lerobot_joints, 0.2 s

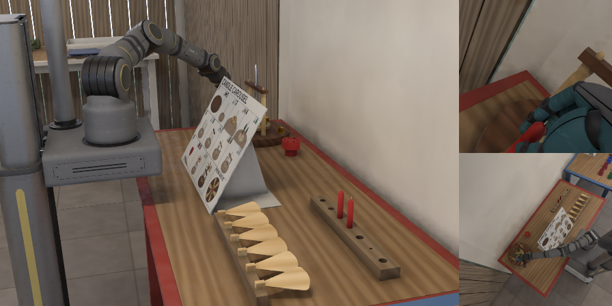R joints -66 70 -33 55 26 22 32, 504 490 105, -1 22 -98, 96 26 5, 7, tips 13 29 104, 20 48 105, 5 48 105. Torso joints 595. Base. Camera 46 -1332 594, 22 92 -34, 97 -24 -2
{"j1.pos": -65.6, "j2.pos": 70.4, "j3.pos": -33.2, "j4.pos": 54.8, "j5.pos": 25.7, "j6.pos": 22.1, "j7.pos": 31.8, "grip.pos": 8, "thumb_x.pos": 12.8, "thumb_y.pos": 29.2, "thumb_z.pos": 104.2, "index_x.pos": 19.8, "index_y.pos": 48.4, "index_z.pos": 105.2, "middle_x.pos": 5.3, "middle_y.pos": 48.3, "middle_z.pos": 105.3, "t1.pos": 594.6, "forward.pos": 0.0, "left.pos": 0.0, "turn_left.pos": 0.0}

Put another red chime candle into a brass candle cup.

{"j1.pos": -65.6, "j2.pos": 71.1, "j3.pos": -33.1, "j4.pos": 54.7, "j5.pos": 25.8, "j6.pos": 21.6, "j7.pos": 32.1, "grip.pos": 0, "thumb_x.pos": 13.6, "thumb_y.pos": 39.1, "thumb_z.pos": 101.0, "index_x.pos": 18.8, "index_y.pos": 43.3, "index_z.pos": 104.1, "middle_x.pos": 5.4, "middle_y.pos": 42.4, "middle_z.pos": 102.6, "t1.pos": 594.6, "forward.pos": 0.0, "left.pos": -0.1, "turn_left.pos": 0.0}
